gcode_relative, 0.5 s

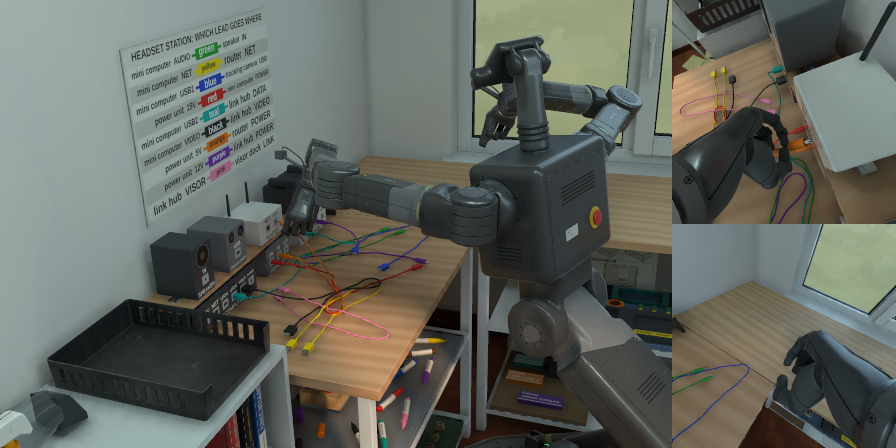R 398 -337 267, 35 21 -91, 52 -86 0, 6, tips 17 32 107, 18 62 108, 7 43 74, -10 40 66, -21 39 60. L 664 139 109, 40 -11 -91, 40 -87 28, 0, tips 16 -38 107, 22 -52 109, 7 -44 68, -10 -41 60, -22 -40 55. Base. Camera -742 1426 907, 64 -66 -38, -73 -68 -6

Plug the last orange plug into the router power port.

T1 G91 G1 X0.0 Y0.0 Z0.0 A0.0 B0.0 C0.0 S6.5
T2 G91 G1 X0.7 Y0.3 Z-0.2 A-0.5 B1.3 C-0.8 S0.4
T2 M100 (thumb) 0.8 -2.4 -1.7
T2 M100 (index) 0.5 3.0 -2.0
T2 M100 (middle) 0.1 -0.5 -2.3
T2 M100 (ring) -0.1 -1.2 -2.1
T2 M100 (little) 0.8 -1.0 -0.8
